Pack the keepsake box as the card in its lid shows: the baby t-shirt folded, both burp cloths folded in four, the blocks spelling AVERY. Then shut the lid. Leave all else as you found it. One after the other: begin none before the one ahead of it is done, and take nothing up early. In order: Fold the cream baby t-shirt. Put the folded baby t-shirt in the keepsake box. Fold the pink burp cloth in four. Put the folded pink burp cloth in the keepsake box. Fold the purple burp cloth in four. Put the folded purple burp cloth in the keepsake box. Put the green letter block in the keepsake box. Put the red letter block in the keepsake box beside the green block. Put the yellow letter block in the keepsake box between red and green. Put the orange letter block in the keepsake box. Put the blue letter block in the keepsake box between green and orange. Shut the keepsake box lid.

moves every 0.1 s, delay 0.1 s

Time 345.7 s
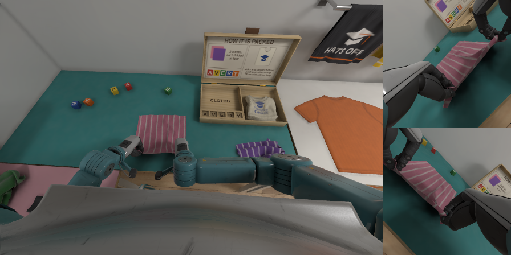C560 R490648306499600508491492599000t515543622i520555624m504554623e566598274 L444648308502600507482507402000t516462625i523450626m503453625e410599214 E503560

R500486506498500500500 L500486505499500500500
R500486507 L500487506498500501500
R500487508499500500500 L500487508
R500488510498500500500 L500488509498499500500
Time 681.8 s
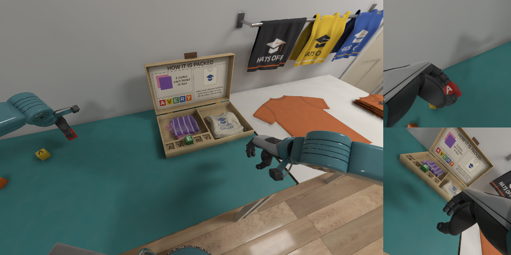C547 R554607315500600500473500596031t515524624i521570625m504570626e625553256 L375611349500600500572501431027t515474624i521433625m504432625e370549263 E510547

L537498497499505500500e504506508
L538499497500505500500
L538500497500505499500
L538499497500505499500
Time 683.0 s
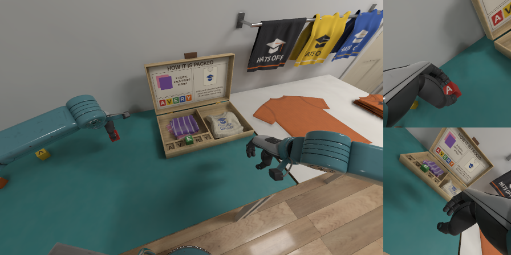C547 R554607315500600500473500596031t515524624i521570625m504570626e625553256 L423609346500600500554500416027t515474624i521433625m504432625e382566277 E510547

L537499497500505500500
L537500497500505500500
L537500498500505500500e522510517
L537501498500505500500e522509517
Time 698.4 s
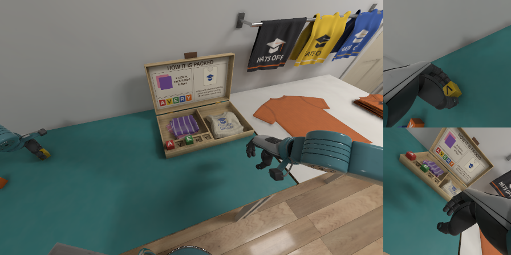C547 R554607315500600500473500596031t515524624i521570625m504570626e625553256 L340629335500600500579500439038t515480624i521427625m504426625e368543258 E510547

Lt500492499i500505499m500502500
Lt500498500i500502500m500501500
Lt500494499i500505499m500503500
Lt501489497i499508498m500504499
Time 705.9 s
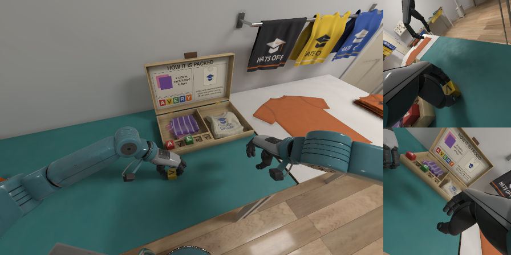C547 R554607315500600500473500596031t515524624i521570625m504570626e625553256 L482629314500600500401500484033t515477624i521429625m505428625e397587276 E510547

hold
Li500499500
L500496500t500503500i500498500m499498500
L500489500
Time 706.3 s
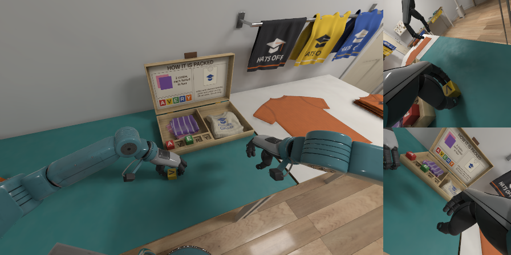C547 R554607315500600500473500596031t515524624i521570625m504570626e625553256 L482629314500600500401500484043t515482624i521424625m505424625e397587276 E510547

L500480500i500498500m500498500
L500472500
L500475500m500499500
L500487500
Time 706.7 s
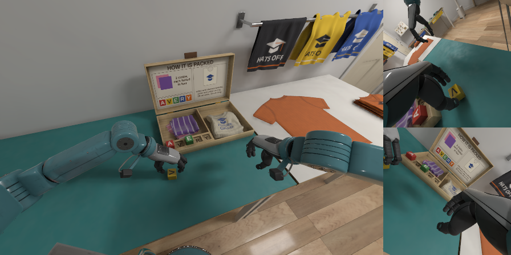C547 R554607315500600500473500596031t515524624i521570625m504570626e625553256 L482621314500600500401500484047t515484624i522423625m504422625e396585279 E510547

hold
hold
hold
R490500501500493500500t500494500i500505500m500505500 L490498498500497500500
R480501501500486500500 L479495496500493500500
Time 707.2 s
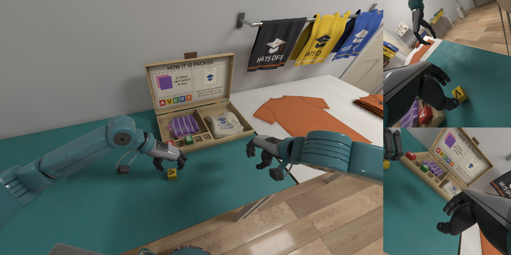C547 R554607315500600500473500596031t515524624i521570625m504570626e625553256 L482618314500600500401500484047t515484624i522422625m504422625e396584280 E510547

R476501501500484500500 L474494495500492500500
R476501501500484500500 L474494495500492500500
R477502502500483500500 L475494495500491500500
R477502501500483500500 L475495495500491500500
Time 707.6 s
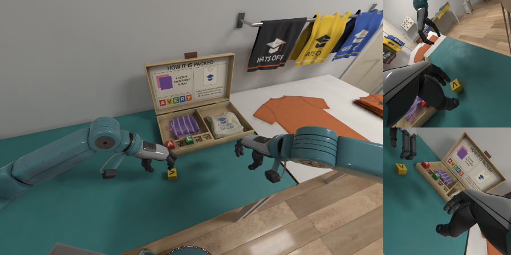C547 R545607316500600500453500588041t515519624i521575625m504575626e622554262 L472616312500600500404500473047t515484624i522422625m504422625e387578273 E510547

R477501501500484500500 L475495495500492500500
R476502501500484500500t501498500i500502500m500502500 L476495495500492500500
R475503500500484500500t501497500i500503500m500503500e487497516 L478496496500492500500
R475503500500485500500 L480498497500491500500
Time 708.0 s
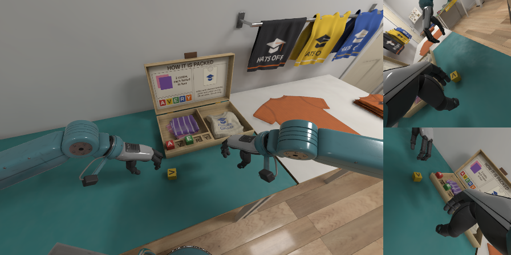C547 R535608316500600500432500574042t515518624i521575625m504575626e617554268 L461613310500600500408500461047t515484624i522422625m504422625e377568265 E510547

R475503500500485500500t500498500 L481499497500491500500
R475504499500485501500 L481500497500492500500
R475504499500485501500 L481499497500492500500
R474504499500485500500 L482499497500492500500
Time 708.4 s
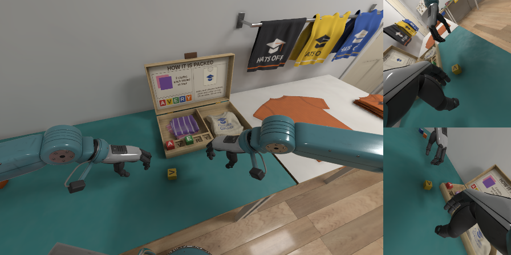C547 R524610316500600500417500556047t515516624i521578625m504578626e610554275 L453613309500600500414500449047t515484624i522422625m504422625e371555260 E510547

R474504499500485500500 L482499498500492500500
R474504499500486500500 L482499498500492500500
R474504499500486500500 L482500497500492500500
R474504499500485500500 L482500497500492500500
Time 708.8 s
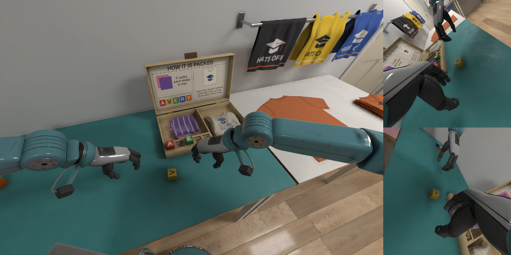C547 R513612316500600500407500537047t515516624i521578625m504578626e602555282 L445612308500600501421500439047t515484624i522422625m504422625e368538258 E510547

R475504499500485501500e477501513 L481499497500491500500
R475504499501485501500 L481499497500491500500
R474505499501485500500 L482499497500492500500
R473507499500486500500 L482499498500492500500
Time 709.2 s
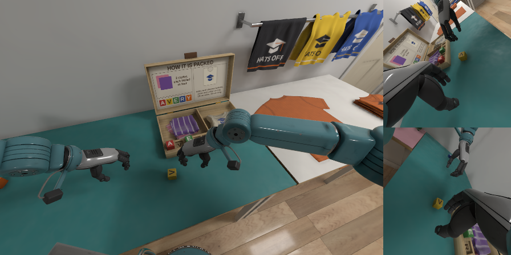C547 R501613315500600500401500515047t515516624i521578625m504578626e591556287 L437612306500600501429500430047t515484624i522422625m504422625e369524256 E510547

R472509499500487500500 L482500499500493500500
R471512499500488500500 L482500499499494500500
R471514499500488500500 L482500500499494500500
R472514499500489500500 L483500500500494500500
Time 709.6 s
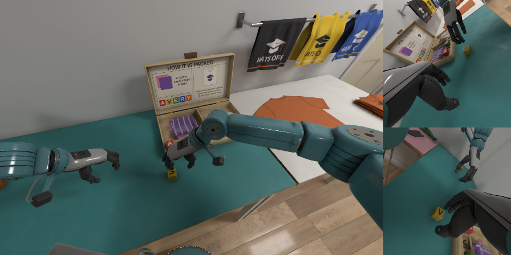C547 R489617315500600500400500495047t515516624i521578625m504578626e578560291 L429612305500600500437500423047t515484624i522422625m504422625e370518252 E510547

R483508499 L489500500
R494503500501498500500
hold
hold
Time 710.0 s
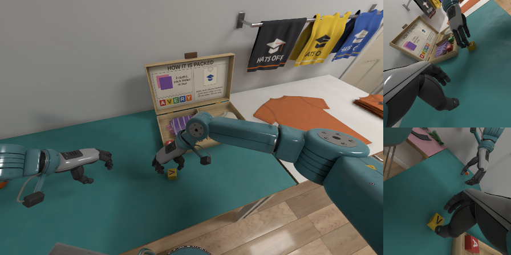C547 R482621314500600500401500484047t515516624i521578625m504578626e569563292 L424612305500600500441500419047t515484624i522422625m504422625e370516249 E510547

R500505500500501501500t500502500i500498500m500498500
R500509500t500505499m500498499
R501512500499502500500t500502500
R500512500e499503499
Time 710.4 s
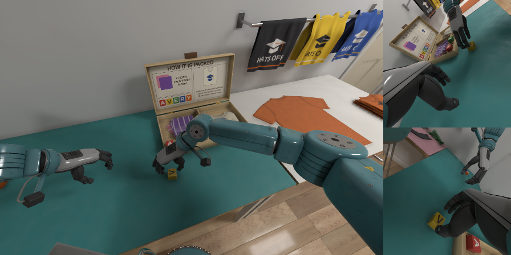C547 R482623315500600500401500485044t515517624i521577625m504577625e569564291 L424612305500600500441500419047t515484624i522422625m504422625e370516249 E510547

R500512500
R500511500
hold
R500502500
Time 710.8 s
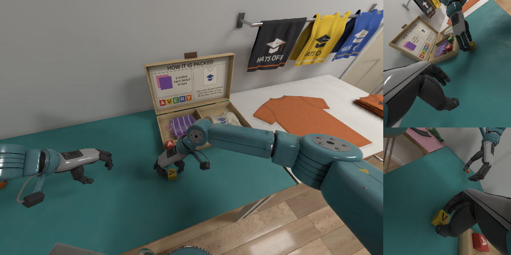C547 R482628314500600499401500486043t515518624i521576625m504576625e568566290 L424612305500600500441500419047t515484624i522422625m504422625e370516249 E510547

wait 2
Rt500502500i500498500m500498500
Rt500504500i500496500m500496500
Rt500504500i500496500
Rt500501500i500499500m500501500
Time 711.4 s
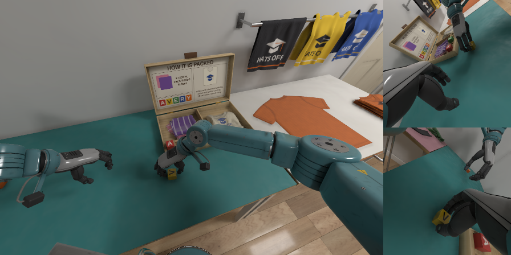C547 R482629314500600500401500486038t515520624i521573625m504573625e568566290 L424612305500600500441500419047t515484624i522422625m504422625e370516249 E510547

Rt500506499i500497500m500499500
Rt500501500i500499500m500500501
Rt500507499i500496500m500497500
Rt500499500i500500501m500499500
Rt500503500i500498500
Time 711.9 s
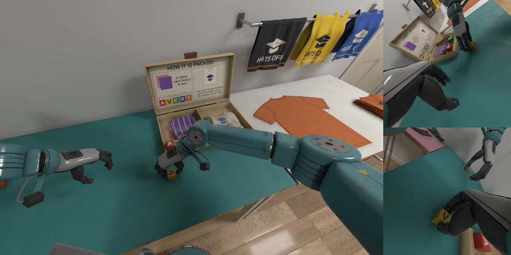C547 R482629314500600500401500486033t515524624i521571625m504572625e568566290 L424612305500600500441500419047t515484624i522422625m504422625e370516249 E510547

Rt500508499i500494499m500498500
Rt501515497i500489497m500495499
Rt501515496i500489497m500494499
Rt501515496i500488497m500494498
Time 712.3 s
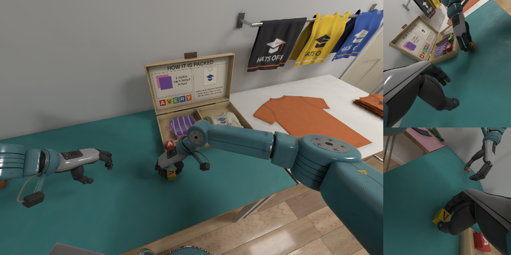C547 R482629314500600500401500486028t515527624i521569625m504571625e568566290 L424612305500600500441500419047t515484624i522422625m504422625e370516249 E510547

hold
hold
Rt502515496m500495499
hold
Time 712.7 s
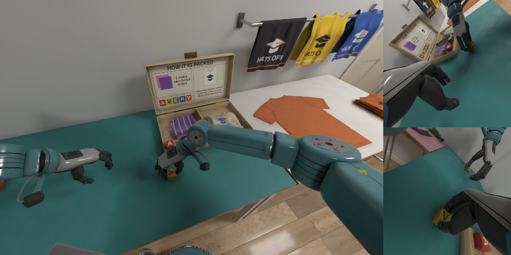C547 R482629314500600500401500486027t515527624i522568625m504570625e568566290 L424612305500600500441500419047t515484624i522422625m504422625e370516249 E510547

hold
R500486500500504500500
R501473501501507500500
R501469503501508500500
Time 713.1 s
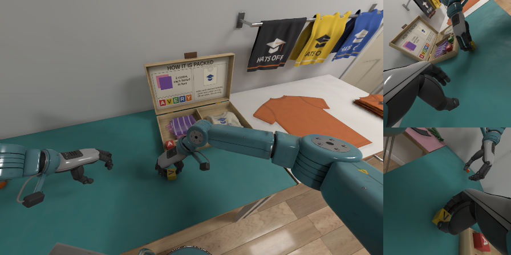C547 R482626314500600499401500488027t515527624i522568625m504570625e569565291 L424612305500600500441500419047t515484624i522422625m504422625e370516249 E510547

R501474504500508500500
R502481506500511500500
R502486507500514500500e507486503
R502491509500515500500e505488502
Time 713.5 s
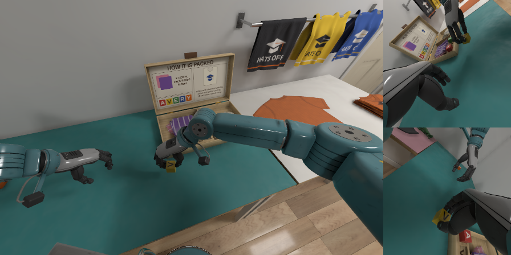C547 R482615316500600501400500502027t515527624i522568625m504569625e573558292 L424612305500600500441500419047t515484624i522422625m504422625e370516249 E510547

R502496510500515500500e504492501
R502497511500516500500
R503497511500516500500
R503497511500515500500
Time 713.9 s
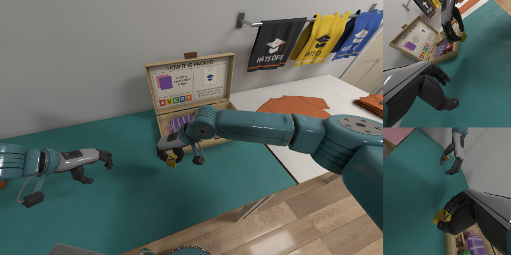C547 R483612320500600501403500525027t515527624i522568625m504569625e574554293 L424612305500600500441500419047t515484624i522422625m504422625e370516249 E510547

R503497511500515500500
R502497511500515500500
R502497510500516500500
R502497510500516500500
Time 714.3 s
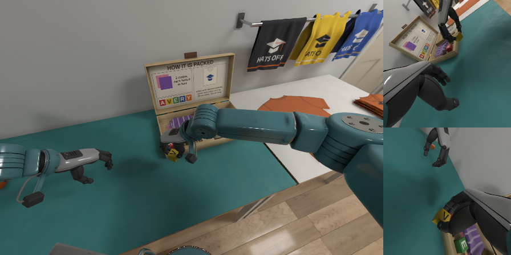C547 R485611325500600501411500546027t515527624i522568625m504569625e575553293 L424612305500600500441500419047t515484624i522422625m504422625e370516249 E510547

R502496510500515500500
R503496511500515500500
R503497511500516500500e496497501
R503498511500516500500
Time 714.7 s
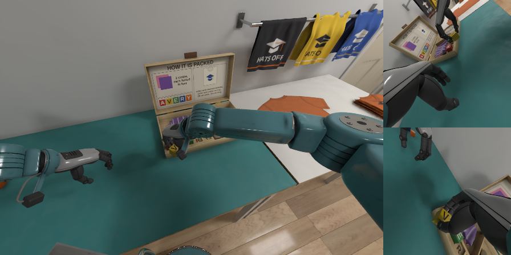C547 R486609330500600500425500566027t515527624i522568625m504569625e574554293 L424612305500600500441500419047t515484624i522422625m504422625e370516249 E510547

R502497511500515500500
R502497511500515500500
R502498513501515500500
R502500517501516500500
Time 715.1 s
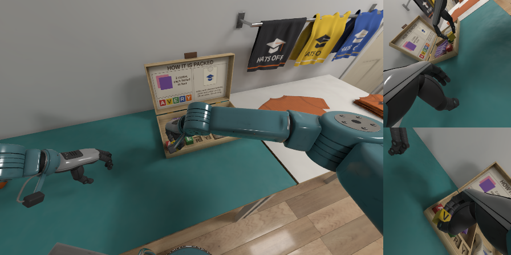C547 R487608335500600500442500581027t515527624i522568625m504569625e571553294 L424612305500600500441500419047t515484624i522422625m504422625e370516249 E510547

R501502519500516500500
R501506519500516500500
R501511517500515500500
R501519513500509500500
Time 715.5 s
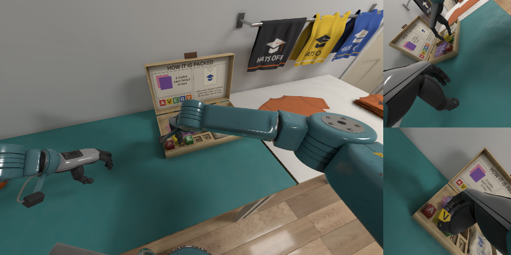C547 R487609342500600500463500593027t515527624i522568625m504569625e565555294 L424612305500600500441500419047t515484624i522422625m504422625e370516249 E510547

R500524508e492520495
R500517503
hold
R500500500
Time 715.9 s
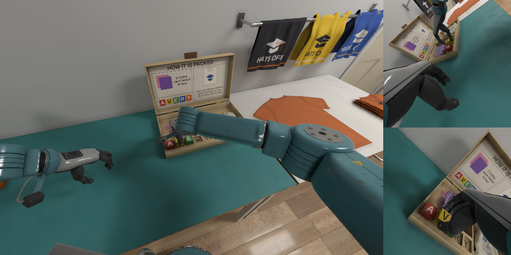C547 R487618346500600500471500596027t515527624i522568625m504569625e561561293 L424612305500600500441500419047t515484624i522422625m504422625e370516249 E510547

hold
R500501500
R501502501
R502502501
R502502501
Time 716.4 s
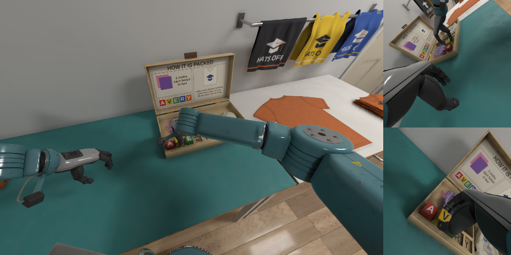C547 R487618346500600500470500596027t515527624i522568625m504569625e561561293 L424612305500600500441500419047t515484624i522422625m504422625e370516249 E510547

R501501500t503516495i499490497
hold
hold
R500501500
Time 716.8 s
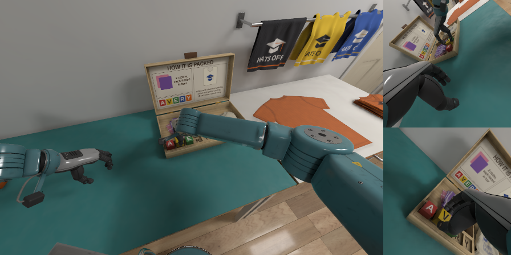C547 R488618346500600500470500596027t516527624i521569625m504569625e562561292 L424612305500600500441500419047t515484624i522422625m504422625e370516249 E510547

R500502500
R500504500t501515496i499488497m501494498
R500505500
R500500500
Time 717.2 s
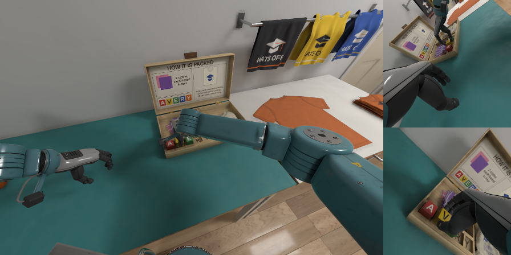C547 R488619347500600501470499596027t517527624i521569625m504569625e562562292 L424612305500600500441500419047t515484624i522422625m504422625e370516249 E510547

hold
hold
hold
hold
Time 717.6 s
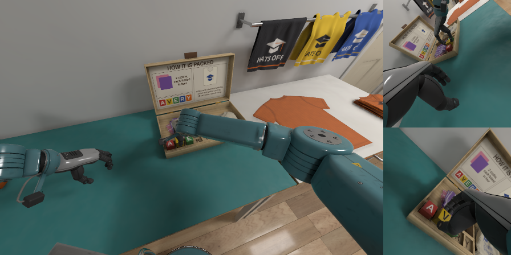C547 R488619346500600500470500596027t517527624i520568625m505569625e562562292 L424612305500600500441500419047t515484624i522422625m504422625e370516249 E510547

Rt500516496i500490498m500496499
hold
R500499499499499500500
R500497499499497500500
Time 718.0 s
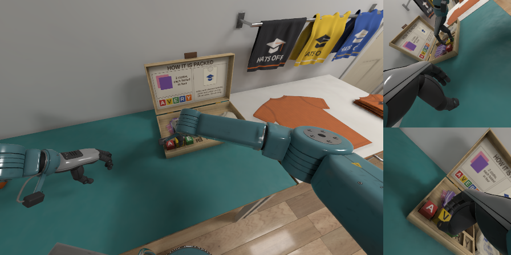C547 R488619346500600500470500596027t516527624i521569625m505569625e562562292 L424612305500600500441500419047t515484624i522422625m504422625e370516249 E510547

R500497499500495500500
R500499499500495500500
R501500500500497500500
hold
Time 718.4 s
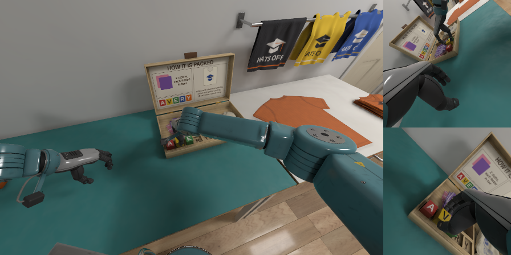C547 R488618346500600500465500594027t516527624i521569625m505569625e563561292 L424612305500600500441500419047t515484624i522422625m504422625e370516249 E510547

R500500500
hold
hold
R500500500500501500500
R499500500500502500500
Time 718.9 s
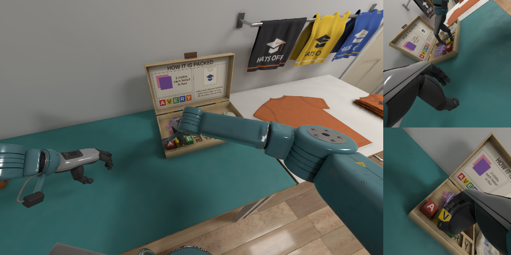C547 R488618346500600500464500593027t516527624i521569625m505569625e563561292 L424612305500600500441500419047t515484624i522422625m504422625e370516249 E510547

R499500500500502500500
hold
hold
R500501500
R500503500
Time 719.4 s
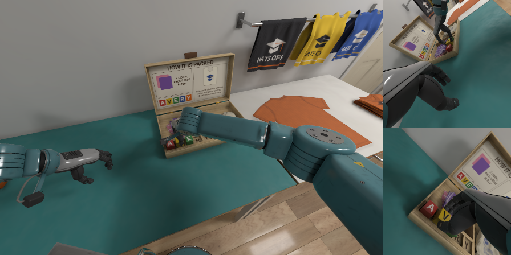C547 R488618346500600500466500594027t516527624i521569625m505569625e563561292 L424612305500600500441500419047t515484624i522422625m504422625e370516249 E510547

R500504500
R500504500
R499506499
R500500500
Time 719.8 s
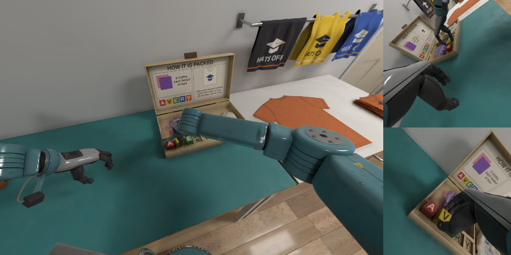C547 R488619346500600500466500594027t516527624i521569625m505569625e562562292 L424612305500600500441500419047t515484624i522422625m504422625e370516249 E510547

R499498499t501515496m500494498
hold
hold
R500500500
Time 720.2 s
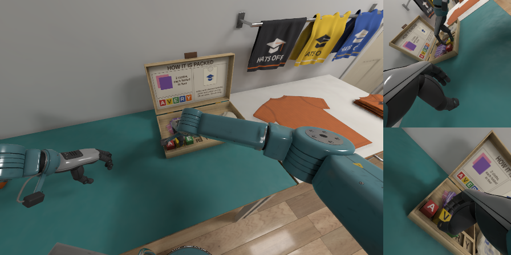C547 R488619346500600500466500594027t515527624i521569625m504570625e563562292 L424612305500600500441500419047t515484624i522422625m504422625e370516249 E510547

hold
hold
R500501499
R500502499
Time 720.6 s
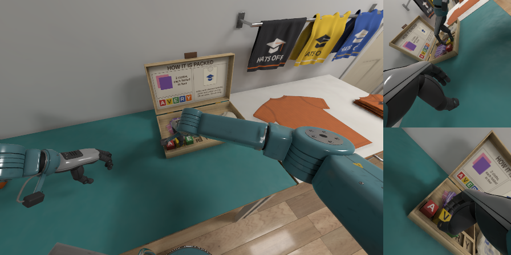C547 R488619346500600500466500594027t515527624i521569625m504569625e562562292 L424612305500600500441500419047t515484624i522422625m504422625e370516249 E510547

R500503500
R500504500
R499504499
R500500500
